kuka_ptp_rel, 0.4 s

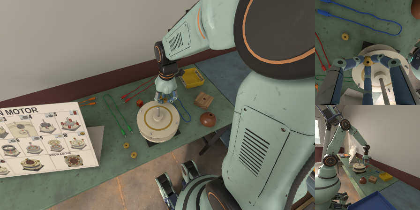R joints 2 6 116 1 47 -167, 383 -16 117, 0 0 -100, -96 27 0, 19, tips 0 -17 146, 17 8 146, -14 9 145. Torso joints 163. Base. Head -25 55. Camera 46 180 623, 52 -24 -82, -42 -91 0

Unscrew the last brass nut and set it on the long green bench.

PTP_REL {A1 -0.10, A2 1.25, A3 -7.86, A4 -0.04, A5 6.59, A6 7.68}
GRIP(4.1)
SET_thumb({thumb_x 0.0, thumb_y -4.4, thumb_z 3.0})
SET_index({index_x 4.8, index_y 3.4, index_z 4.0})
SET_middle({middle_x -5.5, middle_y 3.4, middle_z 3.5})
